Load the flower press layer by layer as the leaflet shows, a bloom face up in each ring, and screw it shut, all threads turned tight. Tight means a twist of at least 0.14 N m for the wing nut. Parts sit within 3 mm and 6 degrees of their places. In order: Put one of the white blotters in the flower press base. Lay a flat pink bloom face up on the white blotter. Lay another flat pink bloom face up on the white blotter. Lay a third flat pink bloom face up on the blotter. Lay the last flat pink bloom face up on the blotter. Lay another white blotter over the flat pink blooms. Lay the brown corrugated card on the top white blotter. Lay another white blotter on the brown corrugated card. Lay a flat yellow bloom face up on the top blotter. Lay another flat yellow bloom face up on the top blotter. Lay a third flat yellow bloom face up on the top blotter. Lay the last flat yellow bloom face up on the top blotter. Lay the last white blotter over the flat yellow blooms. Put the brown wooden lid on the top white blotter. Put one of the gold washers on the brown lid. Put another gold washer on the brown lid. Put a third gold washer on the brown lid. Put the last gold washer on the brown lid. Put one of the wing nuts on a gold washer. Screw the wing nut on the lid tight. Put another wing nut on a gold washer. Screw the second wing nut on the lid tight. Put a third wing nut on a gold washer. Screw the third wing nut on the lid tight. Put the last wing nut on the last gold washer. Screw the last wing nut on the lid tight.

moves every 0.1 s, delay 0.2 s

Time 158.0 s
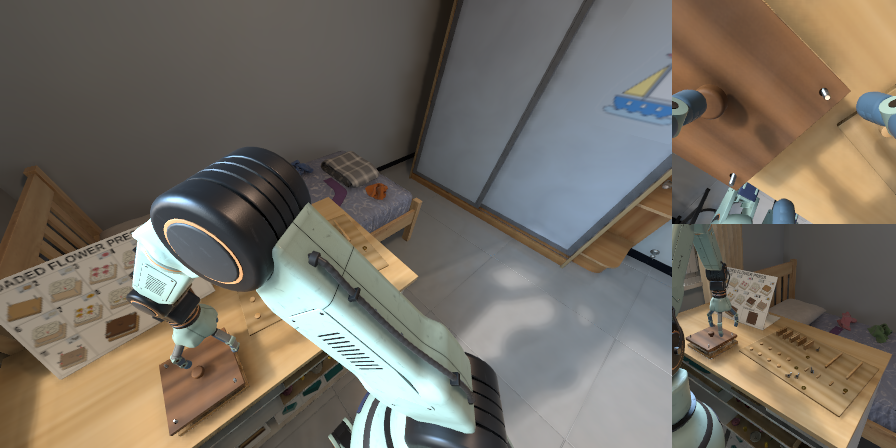C545 R424659308501600498567501574106t500436647i552530647m449529646e482535292

R529504550501506500500t500509500i490494497m511494494
R529505550501507500500t500509500i490494493m510494491
R528507549501507500500t500509500i490494489m511493489
R528509549501506499500t500511496i489494489m510494492
R528511548501506499500t500512492i490495492m509495495
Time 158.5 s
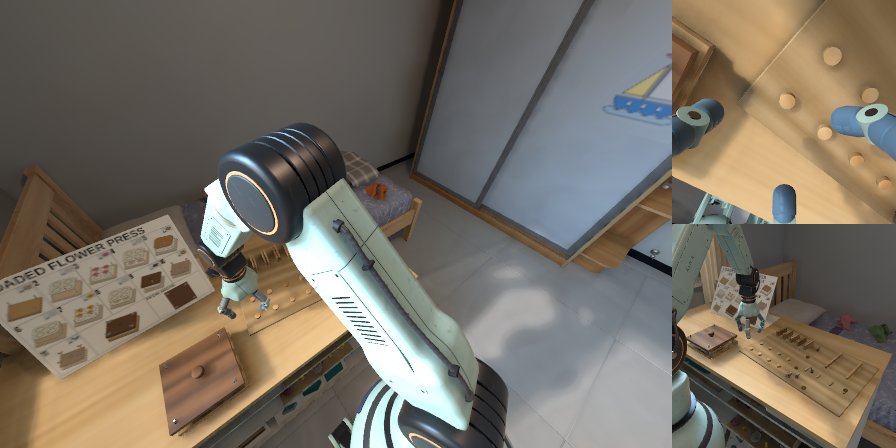C545 R440660336500600498576501565072t500448647i536521644m467519641e490535305

R529514549501506500500t500512489i491495496m508496498
R529515549501506500500t500513490i495497499
R528516548501506500500t500510494i496497500m503498500
R527516548501507500500t500507497i497498500
R526515546501506500500t500505499i498499500
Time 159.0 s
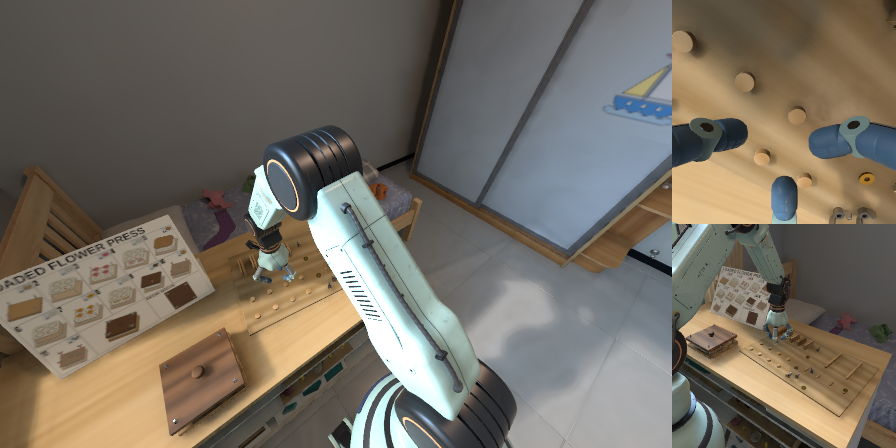C545 R456667363500600499583500556038t500467635i522513632m480512632e496542320

R525514543501505500500t500504500
R521512535501505500500t500494502i498499499m502499499
R515509526501504500500t500502500i500500501m499500500
R509505515501502500500i500500501m499500500
hold
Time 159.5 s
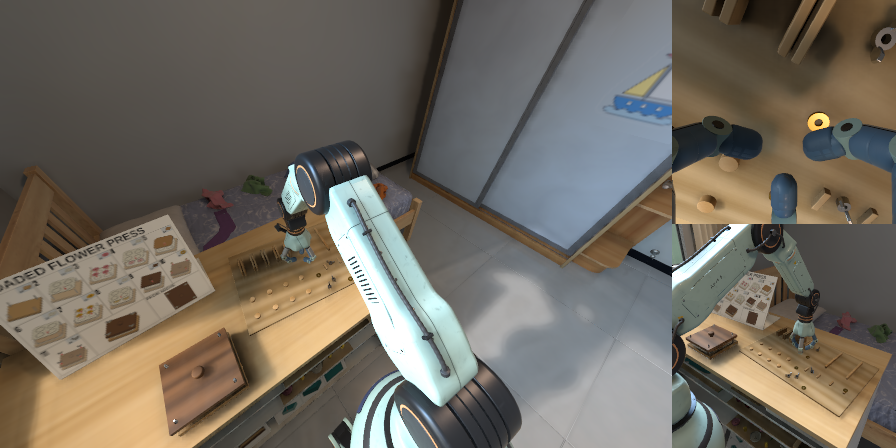C545 R470675387500600499589500546030t500475633i519511632m481511632e501553334

hold
Ri500500499
R500500500
R500505501
R499515502
